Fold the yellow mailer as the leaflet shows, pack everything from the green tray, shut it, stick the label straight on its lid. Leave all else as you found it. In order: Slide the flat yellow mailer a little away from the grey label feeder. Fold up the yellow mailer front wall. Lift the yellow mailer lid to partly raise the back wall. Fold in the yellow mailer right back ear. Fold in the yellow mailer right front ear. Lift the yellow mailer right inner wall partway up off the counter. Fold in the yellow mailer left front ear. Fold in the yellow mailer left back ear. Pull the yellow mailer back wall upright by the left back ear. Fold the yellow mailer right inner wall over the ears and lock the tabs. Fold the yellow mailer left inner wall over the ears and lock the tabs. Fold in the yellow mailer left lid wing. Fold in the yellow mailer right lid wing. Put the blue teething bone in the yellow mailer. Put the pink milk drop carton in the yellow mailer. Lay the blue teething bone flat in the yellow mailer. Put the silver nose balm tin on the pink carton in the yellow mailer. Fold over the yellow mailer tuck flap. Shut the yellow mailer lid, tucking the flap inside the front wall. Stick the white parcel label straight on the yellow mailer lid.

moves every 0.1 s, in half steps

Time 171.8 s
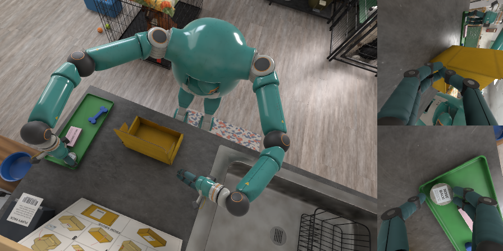C566 R395700298495600492427502569052t500463645i512532646m488532647e412650376 L509685279429553546455415529000t500505644i512497646m488497646e599668307

Ri500495500m500495500
Rt500505500i500495500m500495500
Rt500505500i500495500m500495500
Ri500495500m500495500
R495506503t500501500i500495500m500495500
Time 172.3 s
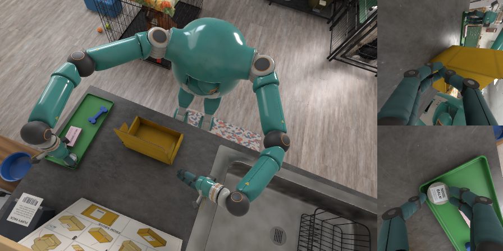C566 R395700298495600492427502569044t500464646i512525646m488525647e412650376 L509685279429553546455415529000t500505644i512497646m488497646e599668307

R495498503t500499500i500495500m500495500
R497486505t500500499i500495500m500495500
R506458510502498500500t500501500i500495500m500495500
R518434519t500501500i500495500m500495500
R538446547500494500500t500500501i500495500m500495500
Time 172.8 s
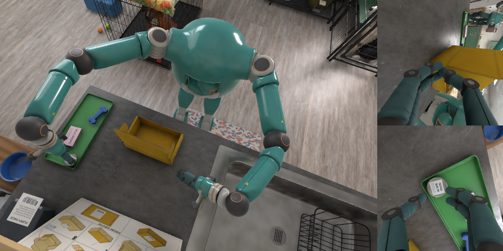C566 R396692301494600493427500568037t500464645i512518646m488518647e412647377 L509685279429553546455415529000t500505644i512497646m488497646e599668307

R558472571500490500500i500495500m500495500
R571488586500488500500t500499500i500495500m500495500
R578490590502488500500i500495500m500495500
R583488589502488499500i500495500m500495500e482476578
R587486588500486498500i500495500m500495500
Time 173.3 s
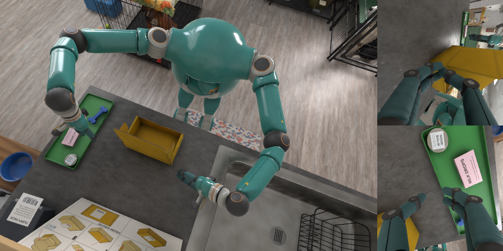C566 R415687322494600492420500560031t500463646i512511647m488511647e404641399 L509685279429553546455415529000t500505644i512497646m488497646e599668307

R590486583500484498500i500495500m500495500
R594482578502482499500i500495500m500495500
R602480563502478499500t500503499i500499499m500498499
R607476548502474499500t500507499i500497498m500497498
R613482517502478499500t500505500i500498500m500498500
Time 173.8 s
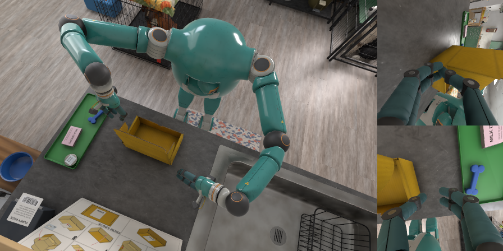C566 R441681340495600491410499544023t500466645i512506646m488505646e403638406 L509685279429553546455415529000t500505644i512497646m488497646e599668307

R614492484502484499500t500504501e523492411
R612504458500490498500t500504501
R608512447500496498500t500504500
R590514453t500505500
R565510465t500505500
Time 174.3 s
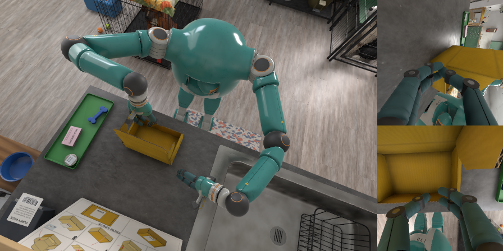C566 R470682331496600492407499537015t500472645i512504646m488504647e413638379 L509685279429553546455415529000t500505644i512497646m488497646e599668307

R535506482t500505500
R512504493t500505500
Rt500505500
Rt500505500
Rt500505500
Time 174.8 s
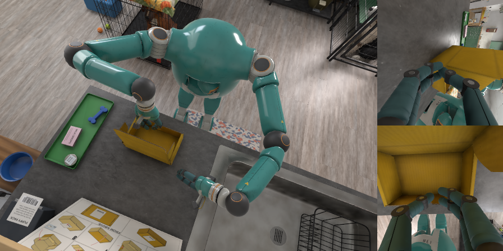C566 R474683328497600492407500537007t500480646i512504646m488504647e416638374 L509685279429553546455415529000t500505644i512497646m488497646e599668307

Rt500505500
Rt500503500i500510500m500510500
Rt500493500i500519500m500519500
Rt500484500i500523500m500523500
Rt500476500i500527500m500527500
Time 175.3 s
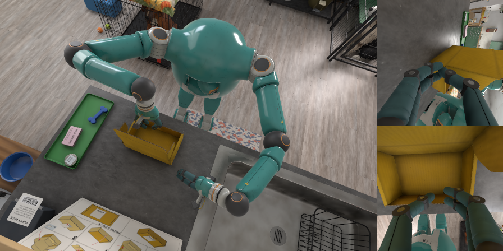C566 R474683328497600492407500537018t500481646i512515646m488515647e416638374 L509685279429553546455415529000t500505644i512497646m488497646e599668307

Rt500480500i500522500m500522500
hold
hold
hold
R500498502
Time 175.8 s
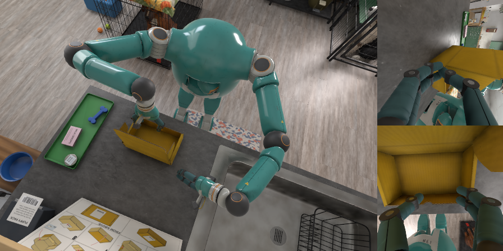C566 R474683328497600492407500537065t500458646i512540646m488540647e416638374 L509685279429553546455415529000t500505644i512497646m488497646e599668307

R496480517m500501500
R487462536
R445466546e466484570
R398484550e447494612
R376492551
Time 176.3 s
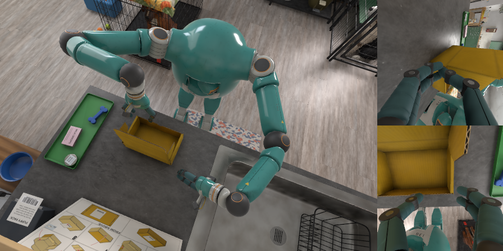C566 R463677337497600491407500537066t500458646i512540646m488541647e409635389 L509685279429553546455415529000t500505644i512497646m488497646e599669307

R376494549500502500500
R411500533502522500500
R451504514502548499500
R473506501502560499500
R473506501502564499500
